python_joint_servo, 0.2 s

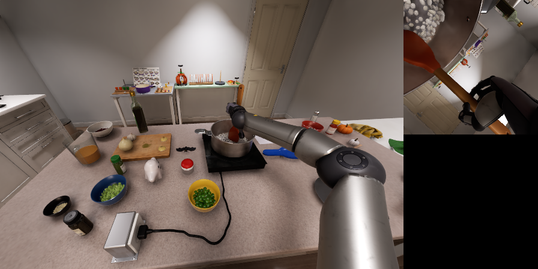R joints 121 37 53 75 -149 -37 9, 740 -255 1180, 67 -72 -18, 73 68 -1, 7, tips 15 25 90, 15 52 91, 5 38 53, -8 37 47. Torso joints 776. Base. Head -6 35. Camera 139 -11 1465, 81 -8 -58, -10 -99 0
arm.servo_j([2.112, 0.645, 0.928, 1.307, -2.608, -0.643, 0.159])
arm.gripper.move(0.007)
arm.move_thumb(0.015, 0.025, 0.090)
arm.move_index(0.015, 0.052, 0.091)
arm.move_middle(0.005, 0.038, 0.053)
arm.move_ring(-0.008, 0.037, 0.047)
torso.move(0.776)
base.move(0.000, 0.000, 0.000)
head.move(-0.100, 0.617)

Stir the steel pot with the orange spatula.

arm.servo_j([2.140, 0.704, 0.917, 1.367, -2.626, -0.645, 0.157])
arm.gripper.move(0.000)
arm.move_thumb(0.018, 0.048, 0.076)
arm.move_index(0.020, 0.029, 0.075)
